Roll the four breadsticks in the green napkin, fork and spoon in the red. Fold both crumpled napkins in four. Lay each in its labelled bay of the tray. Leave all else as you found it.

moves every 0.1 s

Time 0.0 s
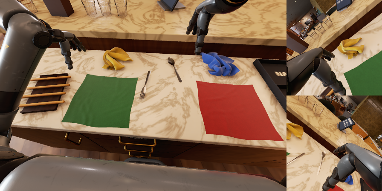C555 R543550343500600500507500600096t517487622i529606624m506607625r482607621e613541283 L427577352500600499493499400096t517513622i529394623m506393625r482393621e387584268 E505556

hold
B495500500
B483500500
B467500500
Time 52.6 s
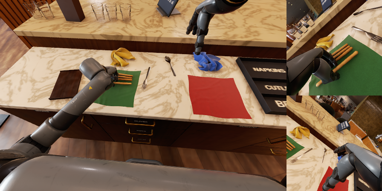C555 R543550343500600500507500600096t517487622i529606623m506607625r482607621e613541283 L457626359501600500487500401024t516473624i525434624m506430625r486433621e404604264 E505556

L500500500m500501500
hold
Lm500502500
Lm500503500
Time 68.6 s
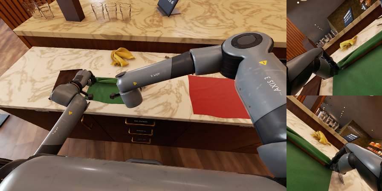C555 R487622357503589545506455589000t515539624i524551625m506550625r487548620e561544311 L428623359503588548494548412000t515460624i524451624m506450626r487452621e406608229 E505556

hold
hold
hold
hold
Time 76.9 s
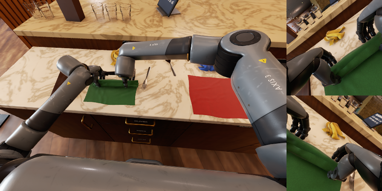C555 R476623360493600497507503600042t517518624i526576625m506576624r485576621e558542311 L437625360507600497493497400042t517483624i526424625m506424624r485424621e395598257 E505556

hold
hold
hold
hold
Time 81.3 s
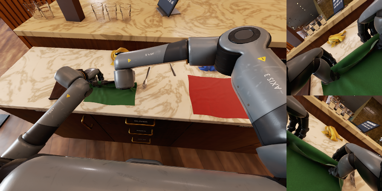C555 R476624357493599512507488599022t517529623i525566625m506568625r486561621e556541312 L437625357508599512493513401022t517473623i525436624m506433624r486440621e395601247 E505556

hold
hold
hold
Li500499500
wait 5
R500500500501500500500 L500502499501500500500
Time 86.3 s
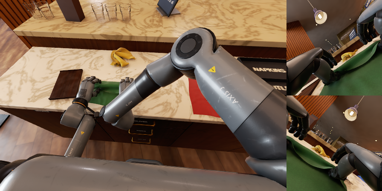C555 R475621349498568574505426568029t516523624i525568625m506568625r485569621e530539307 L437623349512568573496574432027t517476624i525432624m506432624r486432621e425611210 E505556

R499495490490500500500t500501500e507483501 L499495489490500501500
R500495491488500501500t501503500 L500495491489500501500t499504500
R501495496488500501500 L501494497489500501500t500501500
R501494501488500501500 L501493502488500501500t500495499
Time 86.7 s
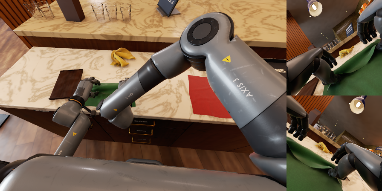C555 R475619345497579562505438579028t517524624i525568625m506568625r485569621e534533308 L436621346511578561495562422033t516481625i525432624m506432624r486432621e414607211 E505556

R500493505488501501500 L500492505488500501500t501494499
R500493506488501500500 L500492505488500501500
R501493506488500501500 L501492506488500501500
R501493507488500501500 L501492507488500501500
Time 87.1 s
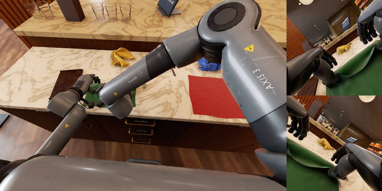C555 R475617347496588547506454588027t517525624i525568625m506568625r485569621e542528309 L437619347510588546494546412027t517476624i525432624m506432624r486432621e401602220 E505556

R501495508488500501500 L501494507488500501500t500499500
R501496508488500501500 L501495508488500501500
R501497507488500501500 L500497508488500501500
R501498508488500501500 L500498508488500501500
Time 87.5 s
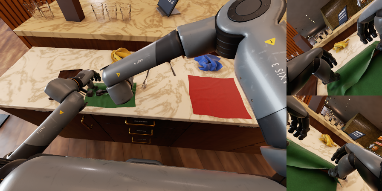C555 R475615349495595530507470595027t517525624i525568625m506568625r485569621e548526309 L437617350509595529494530405026t517475624i525432624m506432624r486432621e393598233 E505556

R501500508488500501500 L501499508488500501500e488489530
R501500509488500501500 L501500509488500501500
R501501510488500502500 L501500509488500501500
R501502510488500502500 L502501509489500501500
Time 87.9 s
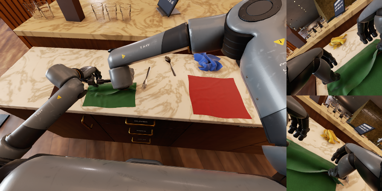C555 R475615353494599512507488599027t517525624i525568625m506568625r485569621e553528310 L437617353508599511493512401026t517475624i525432624m506432624r486432621e389594246 E505556

R501502510489499501500 L502501510489500501500
R500502509490499501500 L501501509490500501500
R500502507493500501500 L501501507493500501500
R501502504495500500500 L501501505495500501500
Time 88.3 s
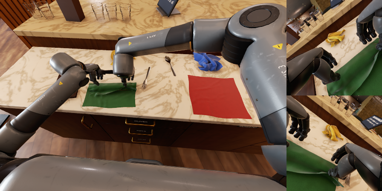C555 R475617356493600498506503600027t517525624i525568625m506568625r485569621e555531310 L437618356507600497493497400026t517475624i525432624m506432624r486432621e389592256 E505556

hold
hold
R500499500 L500500499
hold
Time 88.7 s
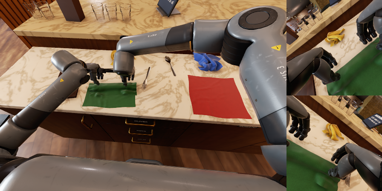C555 R475617357493600496506505600027t517525624i525568625m506568625r485569621e556532311 L438618356506600495493495400026t517475624i525432624m506432624r486432621e389592258 E505556

R500500500
hold
R500500498 L500500498
R500500496499501500500 L500500494499500500500
R500499495498501500500 L499500491
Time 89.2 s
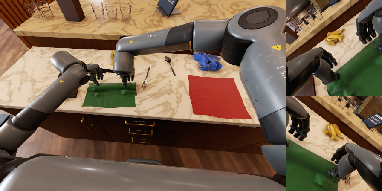C555 R475617356493600495507505600027t517525624i525568625m506568625r485569621e556532310 L438618355506600494493495400026t517475624i525432624m506432624r486432621e389592257 E505556

R499499494498500500500 L499500489498500500500
R499499493 L499500488498500500500
R500499493498500501500 L499500488498500500500
R500499493 L499501488498500500500
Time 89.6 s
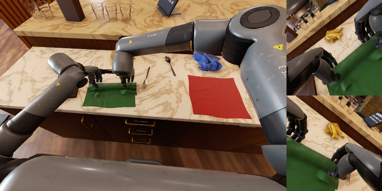C555 R475616353492599492507508599027t517525624i525568625m506568625r485569621e556531311 L437619350506599492493492401026t517475624i525432624m506432624r486432621e388591254 E505556

R500500493498500500500 L500500489498500500500
R499500493498500500500 L500500490497500500500
R499500494497500500500 L499500490
R500502495 L499502491498500500500
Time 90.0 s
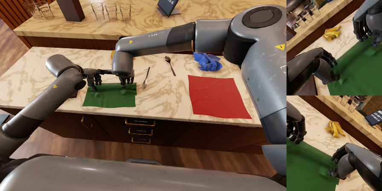C555 R475616350492599489507511599027t517525624i525568625m506568625r485569621e557531310 L437619346507599489493489401026t517475624i525432624m506432624r486432621e387591251 E505556

R500503495498500500500 L499504491498500500500
R500506495498500500500 L500506492498500501500
R500508496498500500500 L500507493498500501500
R500508497 L500506495498500500500
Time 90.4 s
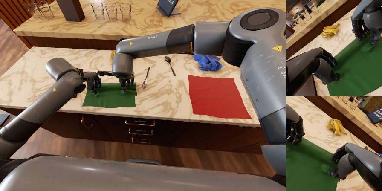C555 R475619348492599486507514599027t517525624i525568625m506568624r485569621e557533311 L437621342506599486493486401026t517475624i525432624m506432624r486432621e387591249 E505556

R500505499499500500500 L500505497
R500503499
hold
hold
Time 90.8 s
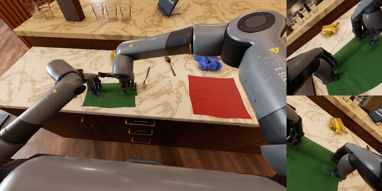C555 R475620347492599486507515599027t517525624i525568625m506568625r485569621e557533311 L437622341506599485493485401026t517475624i525432624m506432624r486432621e387591248 E505556

hold
L500500500
R500501501 L500501501
R500501502 L500501502
R500501502 L500501503
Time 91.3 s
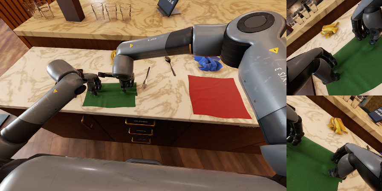C555 R475620348492599486507515599027t517525624i525568625m506568625r485569621e556534311 L437623342506599485493485401026t517475624i525432624m506432624r486432621e387591248 E505556

R501501503 L500501505
R501501504 L501500506
R501500505 L501500506
R500500505 L501500507
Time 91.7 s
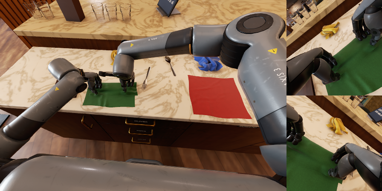C555 R475621349492599486507515599027t517525624i525568625m506568625r485569621e556534311 L437623344506599485493485401026t517475624i525432624m506432624r486432621e387591251 E505556

R500500505 L501500507
R500500505 L501500507m500500501
R500500505 L500500508
R501500505 L500500509
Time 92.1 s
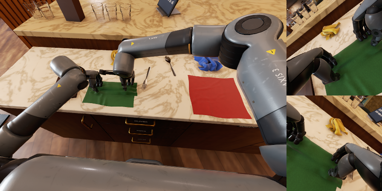C555 R475621352492599486507515599027t517525624i525568625m506568625r485569621e556535311 L437623347506599485493485401026t517475624i525432624m506432625r486432621e388591254 E505556

R501500505 L501499509
R501500506 L501499508
R500500505 L501500507
R500500504 L501500506
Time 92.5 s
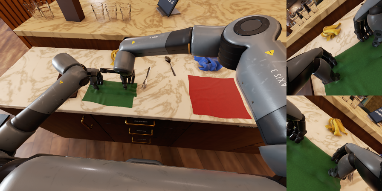C555 R475621354492599486507515599027t517525624i525568625m506568625r485569621e556536311 L437623351506599485493485401026t517475624i525432624m506432625r486432621e389591257 E505556

R500500503 L500500505
hold
hold
hold
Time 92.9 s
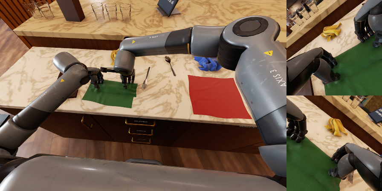C555 R475621355492599486507515599027t517525624i525568625m506568625r485569621e556536311 L437623352506599485493485401026t517475624i525432624m506432625r486432621e389591258 E505556

R500497499
R500495498
R500494496
R500496494
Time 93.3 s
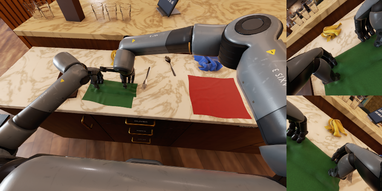C555 R475619354492599486507515599027t517525624i525568625m506568625r485569621e556535311 L437623352506599485493485401026t517475624i525432624m506432625r486432621e389591258 E505556

R500498490
R499499487
R499500486
R499501487
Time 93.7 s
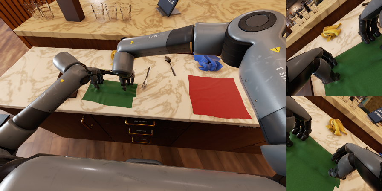C555 R475619349492599486507515599027t517525624i525568625m506568625r485569621e557533311 L437623352506599485493485401026t517475624i525432624m506432625r486432621e389591258 E505556

R500503491 L500501500
R500506494
R500507496 L501502500
R500506497 L500502500
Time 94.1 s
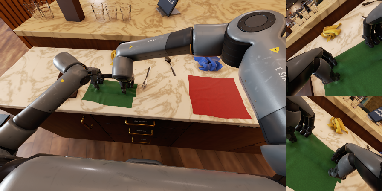C555 R475621346492599486507515599027t517525624i525568625m506568625r485569621e556533311 L437623352506599485493485401026t517475624i525432624m506432625r486432621e389592258 E505556

R500503499 L500502500m500499500
hold
R500502500
hold
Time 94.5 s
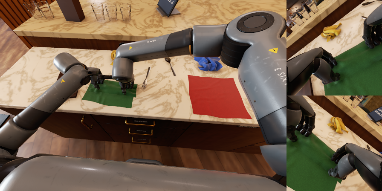C555 R475621346492599486507515599027t517525624i525568625m506568624r485569621e556534311 L437623352506599485493486401026t517475624i525432624m506432624r486432621e389592258 E505556

hold
R500501501 L500501501
R500501502m500501501 L500501502
R500501505 L500501503
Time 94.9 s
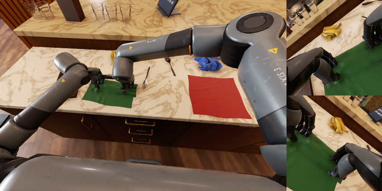C555 R475621346492599486507515599026t517525624i525568625m506567624r485569621e556534311 L437623353506599485493485401026t517475624i525432624m506433624r486432621e389592259 E505556

R500501507 L500501505m500498501
R501501508m500503501 L500501506
R501501508 L501501506
R501502509 L501501506
